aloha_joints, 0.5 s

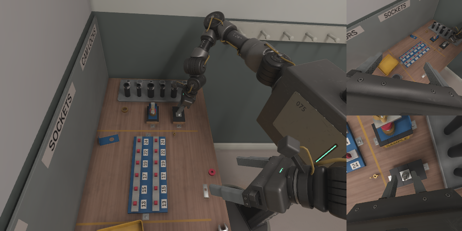R joints 85 89 -117 133 -56 -37 -30, 314 -499 83, 27 -13 -95, -43 -90 0, 37. L joints 114 36 -66 128 -71 1 -59, 472 62 515, 47 -63 -63, -88 -40 -26, 110. Torso joints 915. Base. Camera 689 191 935, -29 -58 -76, -93 36 7
[1.983, 0.629, -1.145, 2.241, -1.235, 0.025, -1.022, 1.00, 1.490, 1.550, -2.048, 2.313, -0.978, -0.641, -0.523, 0.34, 0.915, 0.000, 0.000, 0.000]

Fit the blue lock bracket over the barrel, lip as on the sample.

[1.981, 0.629, -1.145, 2.242, -1.234, 0.024, -1.023, 1.00, 1.568, 1.405, -1.901, 2.180, -1.126, -0.475, 0.168, 0.60, 0.916, 0.000, 0.000, 0.000]
